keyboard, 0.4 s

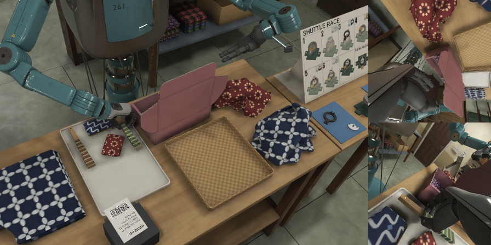R -148 978 796, 7 100 4, 86 -8 50, 12, tips 15 33 124, 21 58 125, 4 61 125. L 197 726 901, -78 11 -61, 34 -75 -57, 32, tips 15 -23 124, 21 -70 125, 4 -70 125. Base. Camera 1012, 6 76 64, 100 -7 0

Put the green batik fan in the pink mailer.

R> d7 r58 i2 e17 x12 L> x1
